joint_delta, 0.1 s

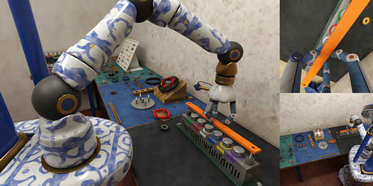R joints -45 47 -40 88 33 59 -25, 549 157 145, -2 -3 -100, 94 34 -3, 29, tips 0 -27 146, 17 10 145, -17 10 145. Torso joints 578. Base. Camera 262 -371 509, 0 91 -41, 100 -2 -4

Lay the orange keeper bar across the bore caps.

R503505504501502494498485t500512495i500493499m500493499 B500500500
